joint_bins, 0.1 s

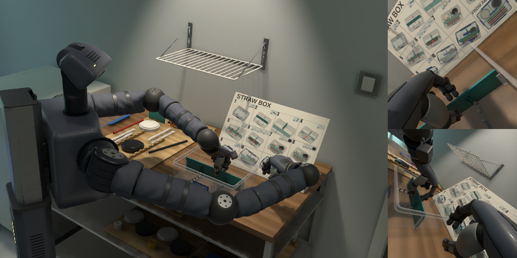R joints 71 37 -51 47 125 -82 -78, 657 -227 916, 9 49 -87, 14 86 50, 26, tips 15 26 124, 24 67 125, 6 67 125, -10 40 66, -22 39 59. L joints 91 -1 -98 80 54 -100 104, 572 -44 856, 2 14 -99, -90 -43 -8, 22, tips 15 -28 124, 24 -65 125, 7 -65 125, -10 -41 65, -22 -40 58. Torso joints 579. Base. Camera -247 -1222 1705, 46 78 -43, 87 -48 6

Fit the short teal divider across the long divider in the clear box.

128 128 128 128 128 128 128 70 128 128 128 128 128 128 128 128 128 128 128 128 128 128 128 130 128 130 128 130 126 127 58 128 128 128 128 128 128 128 128 128 128 128 128 128 128 128 128 128 128 128
